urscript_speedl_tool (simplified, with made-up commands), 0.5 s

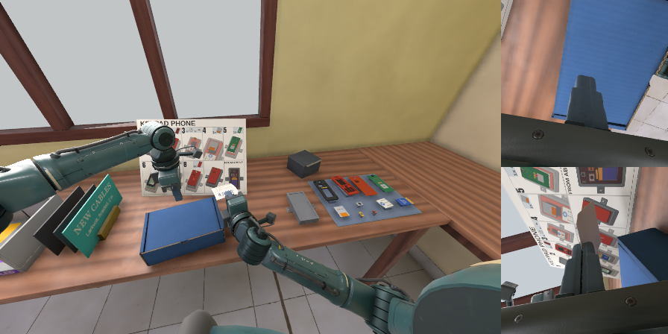R -70 403 407, -38 17 91, 8 98 -15, 0. L -228 399 400, 0 100 0, 34 0 -94, 0. Base. Head -14 35. Camera 541, 0 58 81, 100 0 0

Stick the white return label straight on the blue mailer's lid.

right: speedl(in_tool([-0.233, 0.034, -0.042, 0.05, 0.06, 0.00]), a=5)
right: rq_move(255)
left: speedl(in_tool([0.000, 0.000, 0.000, 0.00, 0.00, 0.00]), a=5)
left: rq_move(255)
set_base([0.000, 0.000, 0.000])
set_head([0.00, 0.00])
